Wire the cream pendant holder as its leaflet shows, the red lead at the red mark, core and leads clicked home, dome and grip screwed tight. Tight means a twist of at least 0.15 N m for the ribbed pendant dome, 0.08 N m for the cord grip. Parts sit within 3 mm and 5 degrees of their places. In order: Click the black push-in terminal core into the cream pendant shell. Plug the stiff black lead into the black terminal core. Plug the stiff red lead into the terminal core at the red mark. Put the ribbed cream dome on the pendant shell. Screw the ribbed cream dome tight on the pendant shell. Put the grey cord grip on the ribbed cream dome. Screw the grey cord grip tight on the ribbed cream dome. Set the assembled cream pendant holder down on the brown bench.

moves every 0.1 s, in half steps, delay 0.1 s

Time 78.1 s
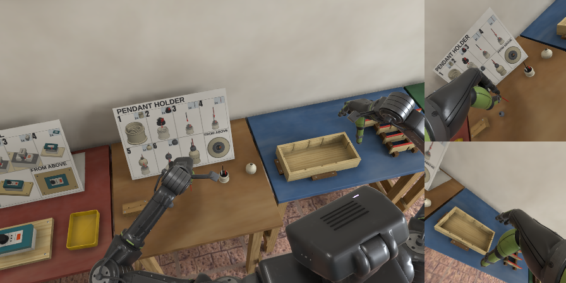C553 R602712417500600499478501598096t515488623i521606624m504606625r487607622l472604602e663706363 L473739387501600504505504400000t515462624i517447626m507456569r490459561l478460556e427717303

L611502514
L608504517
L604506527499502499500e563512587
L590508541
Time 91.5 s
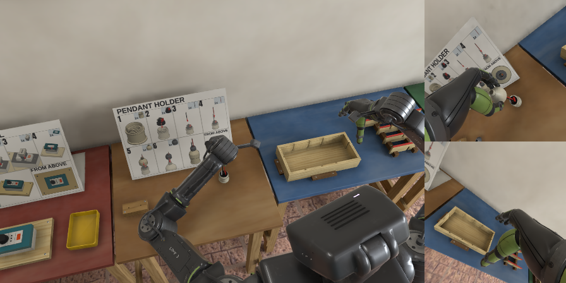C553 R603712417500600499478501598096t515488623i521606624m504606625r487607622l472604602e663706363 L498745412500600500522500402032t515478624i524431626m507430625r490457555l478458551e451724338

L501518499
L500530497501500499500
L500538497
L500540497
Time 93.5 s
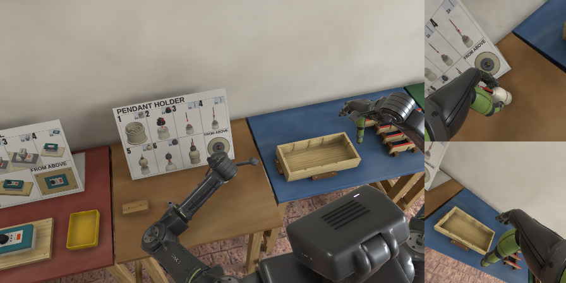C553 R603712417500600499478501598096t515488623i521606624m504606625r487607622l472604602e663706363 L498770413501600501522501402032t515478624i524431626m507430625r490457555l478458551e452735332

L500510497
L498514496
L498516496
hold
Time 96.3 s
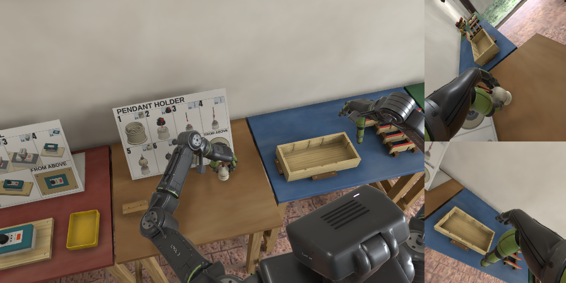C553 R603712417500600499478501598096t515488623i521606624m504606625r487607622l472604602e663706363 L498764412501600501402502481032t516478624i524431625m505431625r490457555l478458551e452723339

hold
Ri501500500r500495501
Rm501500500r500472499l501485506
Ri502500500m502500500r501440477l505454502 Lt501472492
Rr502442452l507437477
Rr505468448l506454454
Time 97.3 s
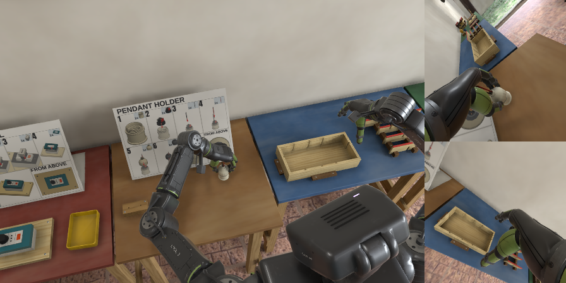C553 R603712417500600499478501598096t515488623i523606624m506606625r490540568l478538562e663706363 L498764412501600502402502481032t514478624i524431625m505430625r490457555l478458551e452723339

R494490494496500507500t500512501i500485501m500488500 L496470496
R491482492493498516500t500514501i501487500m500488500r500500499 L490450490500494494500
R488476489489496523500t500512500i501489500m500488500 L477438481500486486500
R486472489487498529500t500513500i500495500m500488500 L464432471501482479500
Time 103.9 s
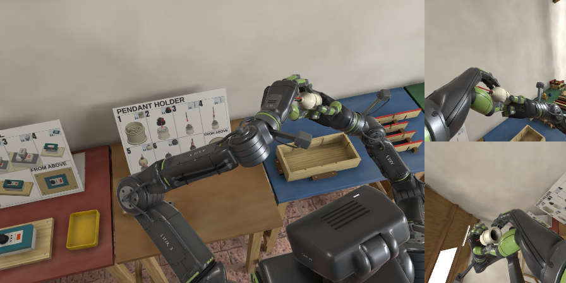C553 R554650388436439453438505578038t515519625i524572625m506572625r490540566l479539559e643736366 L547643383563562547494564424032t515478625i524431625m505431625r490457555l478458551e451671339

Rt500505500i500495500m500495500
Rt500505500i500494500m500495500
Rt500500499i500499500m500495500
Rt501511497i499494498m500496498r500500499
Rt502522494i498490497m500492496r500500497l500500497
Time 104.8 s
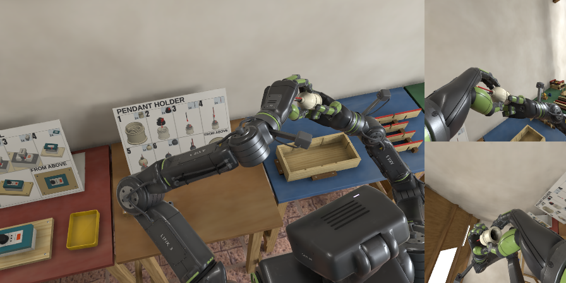C553 R554650387436439454438505578028t515524624i524568625m506567625r490540563l479539557e643736366 L547643383563562547494564424032t515478625i524431625m505431625r490457555l478458551e451671339

Rr500500497l500501498
Rr500500497l500500498
Rl500500498 Lt502471491i497516496m501513495
R499496499486486489500 L498498496507506504500
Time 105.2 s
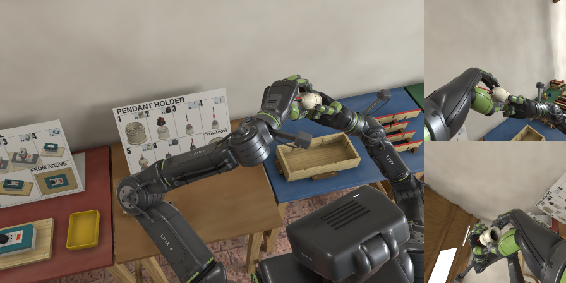C553 R554650387436439454438505578029t515524624i524568625m506567625r491540559l479540554e643736366 L547643383563562547494564424032t515478625i524431625m505431625r490457555l478458551e451671339

R499496499460460470500r500501498l500501498 L498498496516516512500
R499498499439442456500 L500498497523522516500
R500498497432438452500t504523494i498488497m499490496 L500498497525524518500
R500498497432436449500t505525493i498487497m499488496r499502499l500501499 L498498496525524518500
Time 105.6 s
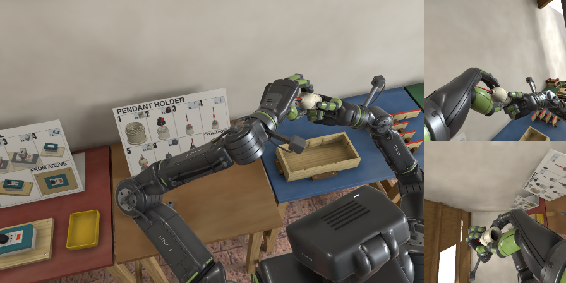C553 R554650388436438453425536555028t514524624i524567625m506567625r491540557l479541552e646727369 L547643383563562547482571432032t515478625i524431626m506430625r490457555l478458551e449674338

R497496497432434449500t505528491i497486496m500487495 L500496494526524516500
R497496497434434451500 L500498494526526516500
R497498497432434449500r500501499 L498498496526526519500
R497498497432434449500 L498498496526524519500
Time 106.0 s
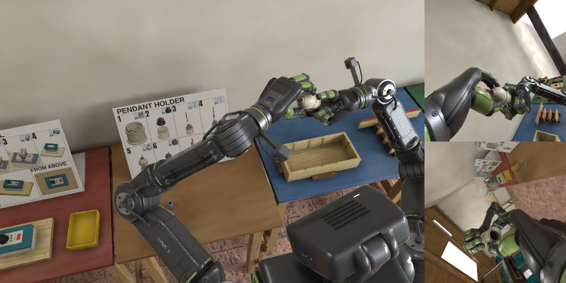C553 R554650387436438454435575489028t514524624i523568625m506567625r490542556l478542551e642714376 L547643383563562547461578451032t515478625i524431626m506430625r490457555l478458551e447678338

R497496497434434451500 L498498496525524518500
R497498497434434451500 L498498496525524518500
R497498497434436451500 L498498496527524518500
R497498497431436451500 L501498496527524518500
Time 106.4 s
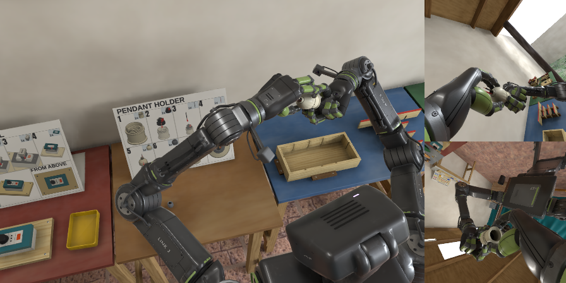C553 R554650387436439453484570430028t515524624i523568625m507566625r490543556l478542551e629706383 L547643383563562547443578474032t515478625i524431626m506431625r490457555l478458551e447681339

R497500497431434451500 L501498496526524519500
R498500496431434451500 L501498496526526519500
R498500496431436451500 L500498497525526518500
R497500497431434451500 L501498499525524518500
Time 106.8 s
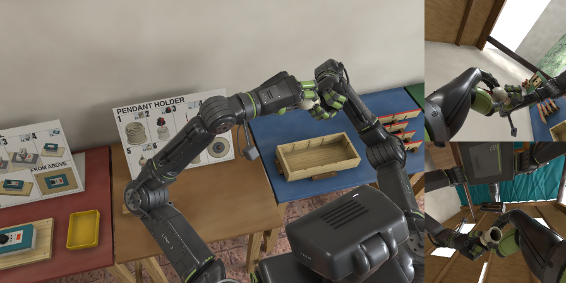C553 R554650387436439454542523412028t515524624i523568625m507567625r490543555l478542551e618707385 L547643382563562547430571501032t515478625i524431626m506431625r490457555l478458551e451684344

R499500499431434451500 L503498497527524518500
R498500496431434451500e511546488 L501498499527524518500
R498500496431434451500 L501498499526524519500
R498500496432434452500 L501498499526522519500
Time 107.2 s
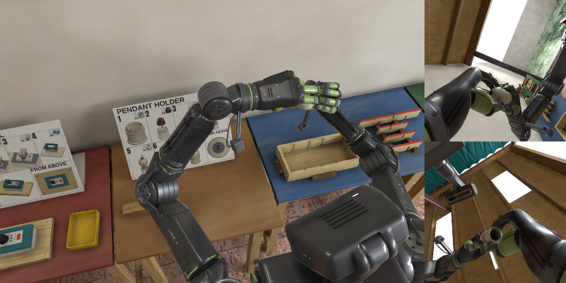C553 R554649388436439454573469439028t515524624i523568625m507566625r490543555l478542551e618715383 L547643382564561547424560524032t515478625i524431626m507431625r490457555l478458551e457685348

R498500496431434451500 L501500499526524519500
R498500496432434449500e562526476 L500500500526524519500
R500500494431434448500 L500500500526524519500
R500498494432434449500 L500500500526522519500
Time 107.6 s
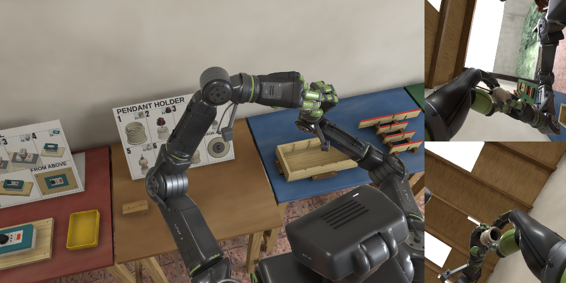C553 R553649388436439453564424512028t515524624i523568625m507566625r490543555l478542551e628723379 L547643382564561547424540551032t516478625i524431626m507431625r490457555l478458551e464682352

R500498494431434451500 L500500500526522519500
R500498494431434451500e583476468 L497500500526522519500
R498498493432436449500 L497500500526522519500
R498498493435436449500 L499500499520518516500
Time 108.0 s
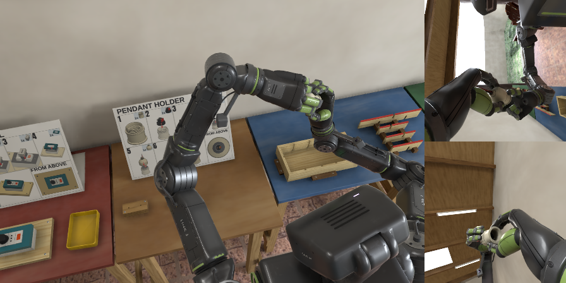C553 R553650388437438454515431571028t514524624i523568625m507567625r490543555l478542551e644722373 L547643382564561547431519570032t515478625i524431626m507430625r490457555l478458551e470677353

R498498493439440454500 L499500499510508510500
R498498493447450460500
R497498494468472475500
hold
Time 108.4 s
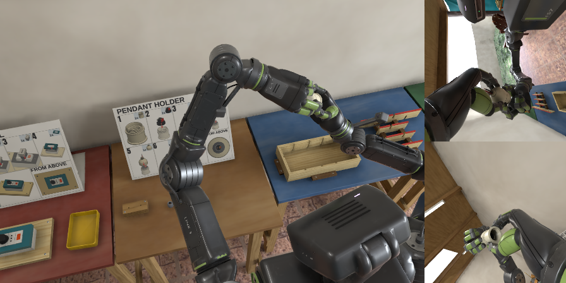C553 R554650388436438454463472589028t515524624i523568625m507567625r490543555l478542551e659711366 L547643382564561547437507577032t515478625i524431626m507431625r490457555l478458551e473674354

R497496494499498499500t505527491i499485495m499487495
hold
hold
Lt501480495i498511497m500509497
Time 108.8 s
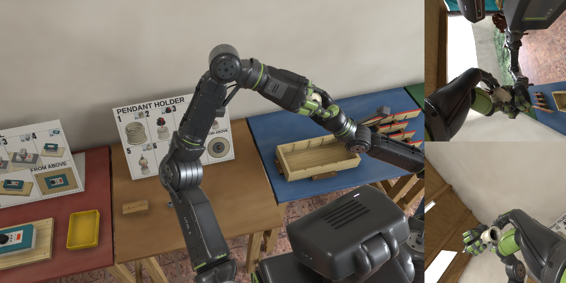C553 R553650388436438454458478588028t515524624i524568625m506567625r490543555l478542551e660710365 L547643382564561547437507577032t515478625i524431626m507430625r490457555l478458551e473674354

Lt500495499i500503499m500502499
Lt500502500i500499500m500499500
Lt500504500i500497500m500497500
Lt500506500i499493500m500494500r500501501l500500501
Lt500508500i499490500m500490500r500502504l501502504
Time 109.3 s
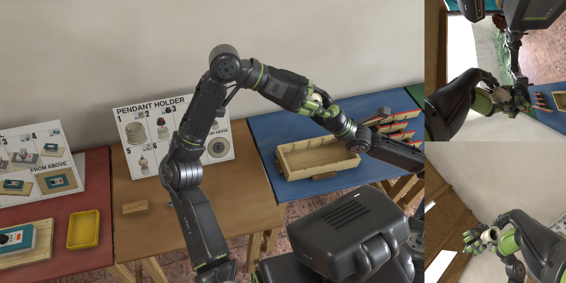C553 R554650387436438454458478588028t516524624i524568625m506566625r490543555l478542551e660710365 L547643382564561547436507577039t515481625i524427626m506427625r490457555l478458551e473674354

Rt503526492m499488496 Lt500505500m500491500l500501503
Rt502519495i498489497m499492497 Lt500502500i500498500m500497500r500502506l501502505
R497498497509506505500t501519495 L498498496497498497500t500499500m500501500r500500504l500500503
R497498497530526520500m500493497e472528518 L498498496490490493500m500503500r500500504l500500503
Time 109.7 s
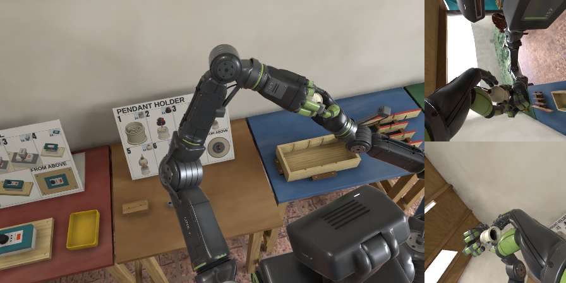C553 R554649387436438454458477588028t517524624i524568625m505566625r490543555l478542551e660710365 L547643382564561547436507577053t515487625i523419626m506418625r490459561l478460556e473674354

R497498497549548535500 L497498497483482486500r500500502l500500502
R496500499561558544500t501521494 L496498496480480484500r500500502e474520495
R496498499565562548500t501524493i498487496m500491496 L496496496478478482500r500500502l501500501
R496498496566564549500t501526492i498485496m500490496 L498496496475478482500l501500501
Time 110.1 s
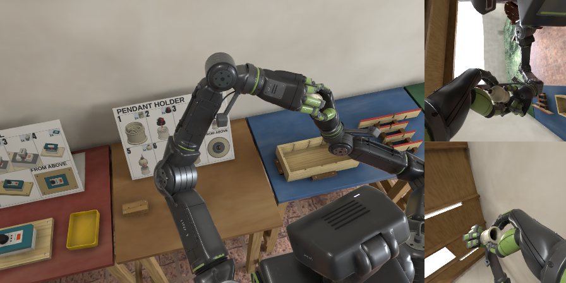C553 R554649388436439453500439579028t517524624i524568625m505566625r490543555l478542551e651718370 L547643382563561548428523566050t515486625i523420626m506421625r490459564l478460558e469678353

R498498496568564551500t501528492m500489496e417524532 L500498497475478482500r500501501
R498498496568564551500t501528491 L500498497478478482500l500501501
R498498496568564551500 L500498494478478482500
R498500496568562548500 L498498496478478482500
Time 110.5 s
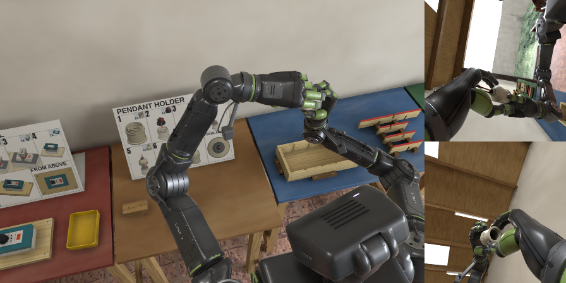C553 R553649387436438454556422527028t516524624i524568625m506566625r490543555l478542551e633724377 L547643382563561547423543547050t515486625i523420626m506421625r490460566l479461559e463682351

R498498496568564548500e438468527 L500496497477478481500
R498496496566564549500 L500496497475478482500
R501496496568562548500 L501498496477478484500e471502481
R500498497568562548500 L501498496478478482500
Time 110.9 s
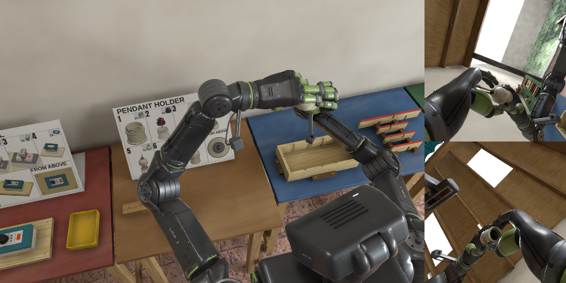C553 R553650387436438454577451459028t516524624i524568626m506566625r490543555l478542551e620719382 L547643382563561547424560524050t515486625i523420626m506421625r490460566l478461560e458685349

R500496497568564548500 L501498496478478482500
R501496496568564548500 L500498497475478482500
R503496497568564548500e514456505 L500498497475478482500
R501496499568564548500 L501496496477478484500
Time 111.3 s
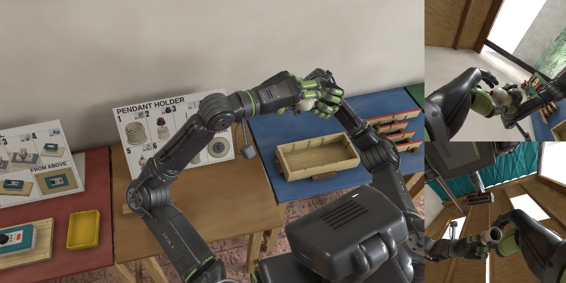C553 R553650387436439454552509415028t516524624i524568626m506566625r490543555l478542551e616710385 L547643382563561547430572500050t515486625i523420626m506421625r490460566l478461560e452684344

R501498496568564548500 L503496494477478484500
R501500496568564548500 L503498497477476484500
R501498499568564548500 L500498497477478484500
R501498499569564549500 L500498497475478482500
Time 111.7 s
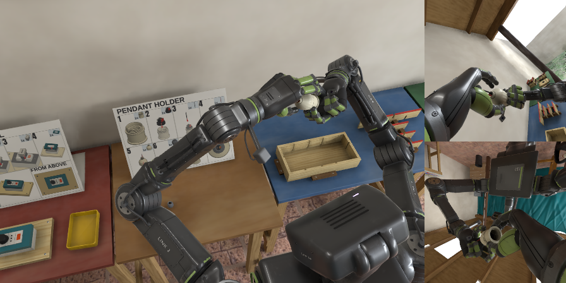C553 R553650387436439454505557418028t516524624i524568626m506566625r490543555l478542551e624705384 L547643382563562548440577479050t515486625i523420626m506421625r490460566l478461560e447681339

R500498497566564549500e563522477 L500498497475478482500
R500498497566564549500 L503498497475478482500
R501498499568566548500 L503498497477478484500
R500498497566566549500 L500498497477476484500e503478494
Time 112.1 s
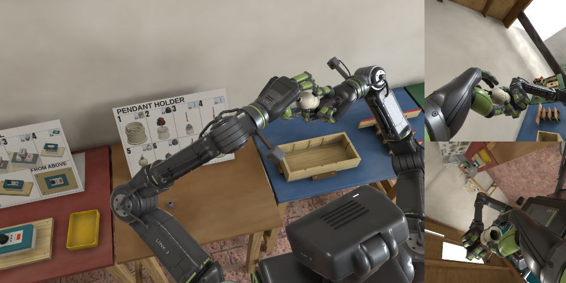C553 R553650387436439453443578474028t516524624i524568626m506566625r490543555l478542551e637710379 L547643382563562547459578453050t515486625i523420626m506421625r490460566l478461560e446677337

R500498497566564549500t501527491i498484495 L500498497477476484500
R500498497566564549500 L499496499475478482500
R500498497566564549500 L500498497475478482500
R500498497565564548500 L500498497477478484500
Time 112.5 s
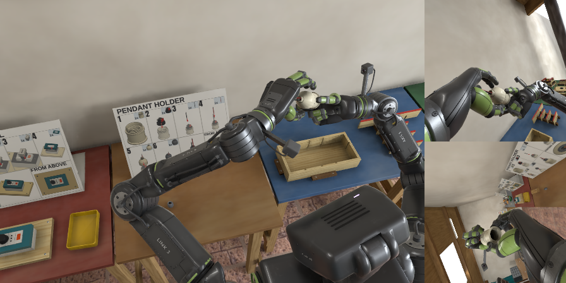C553 R553649387436439453423547543028t515524624i524568625m506566625r490543555l478542551e646722372 L547642383563562547478572434050t515486625i523420626m506421625r490460566l478461560e447673336

R498498496562560545500 L500498497478478485500
R500498494540540530500 L499498499486486489500
L497498497
R499498499501502501500t502524493i498486496m500489496
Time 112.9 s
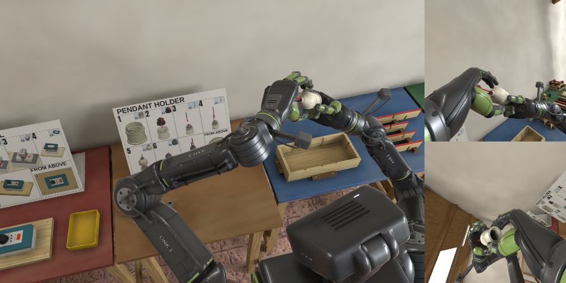C553 R553649387436439454438505579028t515524624i524568625m506566625r490543555l478542551e644734366 L547642383563561547494564424050t515486625i523420626m506421625r490460566l478461560e450669337

Rt502518495i498489497m500492497
hold
Rt502519495 Lt500495500i500505500m500505500
hold
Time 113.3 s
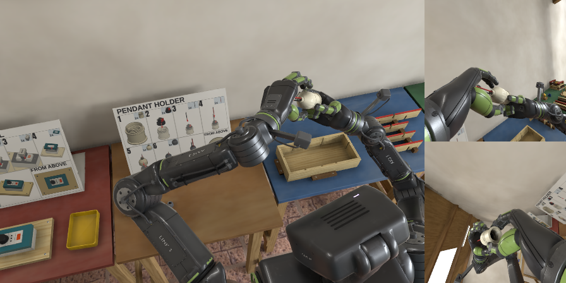C553 R553649387436439454438505579028t515524624i524568625m506566625r490543555l478542551e644734366 L547642383563562547494564424050t515486625i523420626m506421625r490460566l478461560e450669337

Lt500495500i500506500m500505500
Lt500496500i500507500m500505500
Lt500496500i500507500m500505500
Lt500499500i500507500m500505500
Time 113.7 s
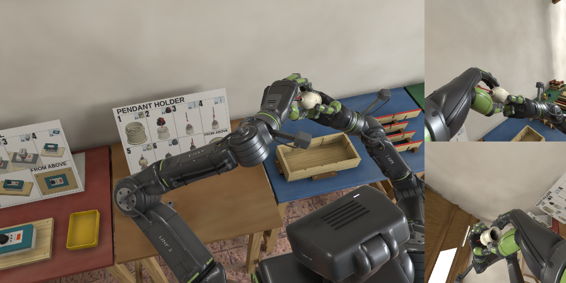C553 R553649387436439454438506578028t515524624i524568625m506566625r490543555l478542551e644734366 L547642383563562547494564424037t515480625i523428626m506428625r490460566l478461560e450669337

Lt500496499i500504499m500502499
Lt501484497i499508498m500506498r500499498l501499498
R500498497 Lt503473493i499513496m500510496r500500497
Lt503470491i498515495m499512495r500500497l501500497
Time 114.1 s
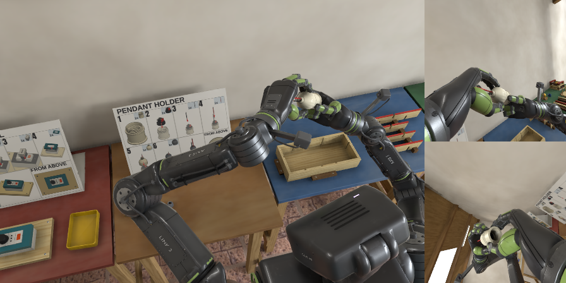C553 R553649387436439454438505578028t515524624i524568625m506566625r490543555l478542551e644734366 L547642383563562547494564424034t515479624i524430626m506430625r490460565l479461559e450669337

Lt503470491i498517495m499514495r500500497l500500497
Lr500500497
Lr500500497l500500498
Lm500513496r500500497l501499498
hold
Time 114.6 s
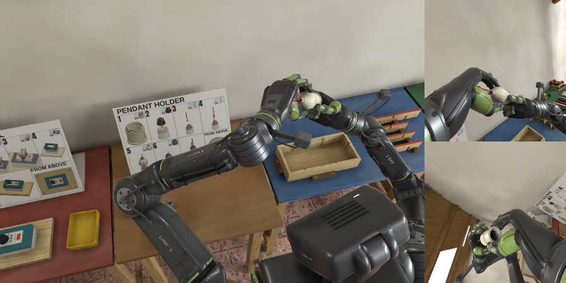C553 R553650387436439454438506578028t515524624i524568625m506566625r490543555l478542551e644734366 L547642383563562547494564424033t515478624i524430626m506431625r490460560l479460555e450669337

R498498496497496497500 L500498497501500501500r500499497l500499498
R497498497474474481500 L500498497510508507500
R499498499445448462500 L500498497520518514500
R499498499432436452500t502521494 L498498496525522518500r499499499l500499499
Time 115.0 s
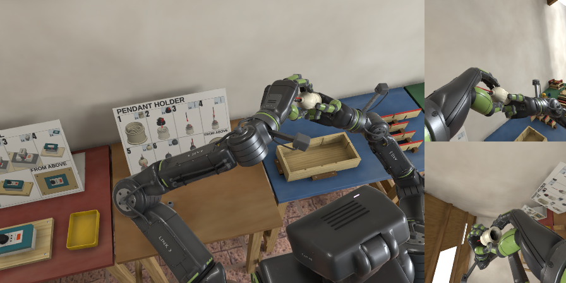C553 R553650387436439454430522568028t515523624i524568625m506566625r490543555l478542551e645732367 L547642383563562547488568427033t515479624i524431626m506431625r491459557l479459552e449670337

R498498496431432448500t503524493i498487496m500491496 L500498494526524519500
R498498496431432448500t504527492i498486496m500489496 L500498494525524518500
R497498497431432448500t505528491i498485495 L498498496525524518500r500498499l500500499
R497496497429432447500 L498498496526524519500
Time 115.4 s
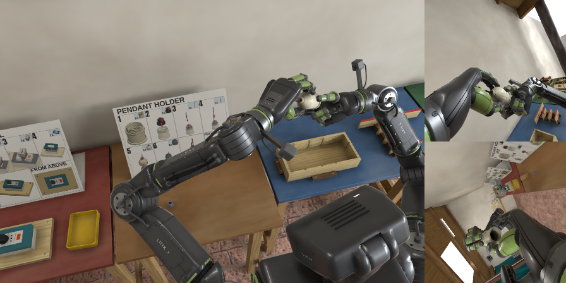C553 R553650387436438454429570505028t514524624i524567625m506567625r490543555l478542551e644718374 L547643383562562548467576445033t515479624i524431626m506431625r490458557l478458552e446674336

R497496497429432447500 L498498496527524518500
R497498497429432450500 L500498494526524516500
R497498497429432450500 L500498497525524518500
R496498499428432448500 L501498496526524519500
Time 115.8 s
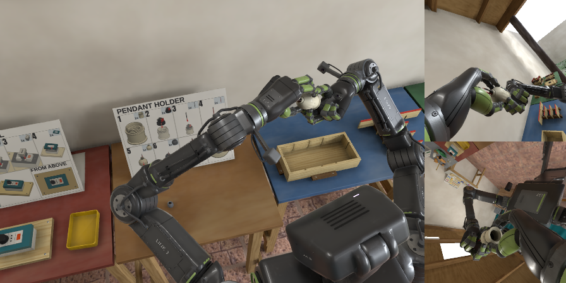C553 R553649387436438454474574438028t513524624i524567625m506567625r490543555l478542551e633707381 L547643382562561548448579467033t515478624i524430626m506431625r490457556l478458551e445678337

R496498499428430448500 L501498496525522518500
R496500499428430448500 L501498496517514511500
R497500497429432450500t507528491m500488495 L501498496507506504500
R496500496428432448500
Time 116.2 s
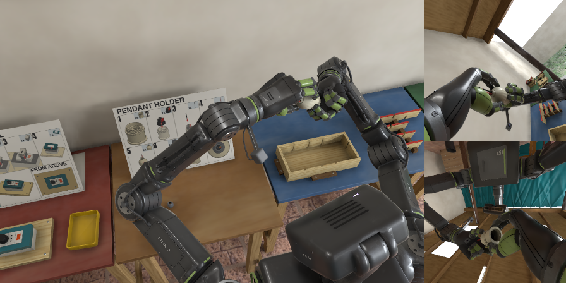C553 R553649387436439453536530412028t513524624i524567625m506567625r490543555l478542551e620705385 L547643383562561549436576486033t515479624i524431626m506431625r490457556l478458551e447680339

R496500496428432448500 L501496496
R497500497428432448500e500544492
R497502497428432448500
R497502497428432448500
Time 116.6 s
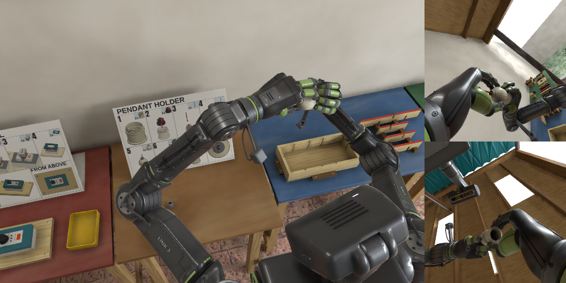C553 R553649387436439453574467442028t515524624i524568625m506567625r490543555l478542551e617713384 L547643382562561549436576486033t515479625i524431626m506431625r490457556l478458551e447681339

R497502497428432448500
R498500496428432448500e556536476
R498502496431436451500
R498502496454458467500
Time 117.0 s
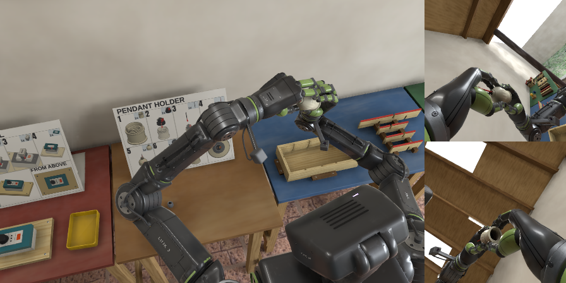C553 R553649387436439454565425510028t515524624i524568625m506566625r490543555l478542551e625722380 L547643382562561549436576486033t516479625i524431626m506431625r490457556l478458551e447680339

R498502496483482486500
Rt504525493i497486496m499490497
Rt504520495i498488497m499492498
R498500496499500499500t504525493i498485496m499490497
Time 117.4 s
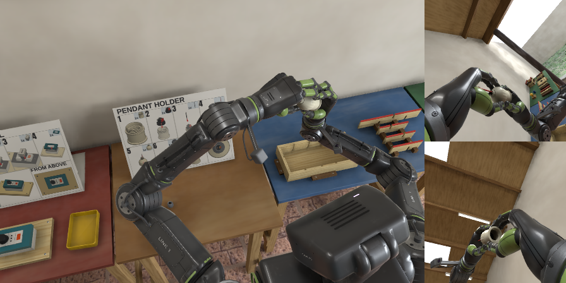C553 R553649387436439453555421529028t516524624i524568625m506566625r490543555l478542551e631724378 L547643382562561549436576486033t516479625i524431626m506431625r490457556l478458551e447681339

R500498494487488490500t504527492i498483495m500488496
R500498494475476482500t504527491
R500498494470470477500
R501498496468468475500
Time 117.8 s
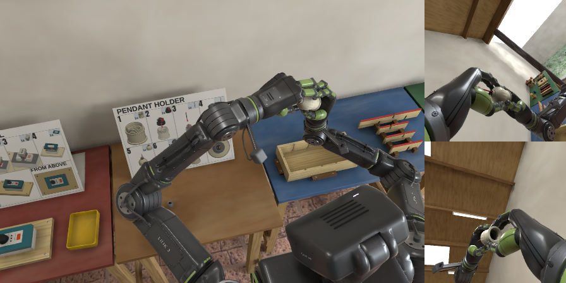C553 R553649387436438454544422544028t516525624i524568626m506567625r490543555l478542551e634724376 L547643382562561549436576486033t516479625i524431626m506431625r490457556l478458551e447681339

R500498497467468477500
R500498497465468475500e542486485
R500498497467468474500 Lt499470490
R501498496468468475500
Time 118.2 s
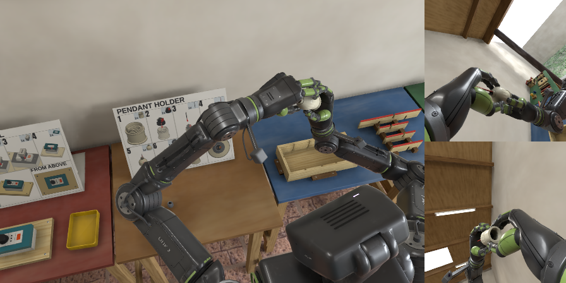C553 R553649387436438454516431570028t514525624i525568626m506567625r490543555l478542551e642723373 L547643382562561549436576486033t518479625i524430626m506432625r490457556l478458551e447681339

R501498496468470475500
R500498497470472477500
R500498497478480485500t509526492m500487495 Lt496471491m500511496
Rt511526492
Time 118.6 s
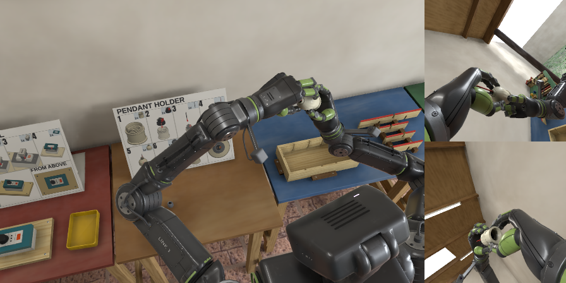C553 R553649387436438454489448585027t511525624i525567625m506567625r490543555l478542551e651718370 L547643382562561549437576485032t519478624i524430626m505432625r490457556l478458551e447681339

hold
Lt494471491
R498498496499498499500t512527491
R498498496493492493500
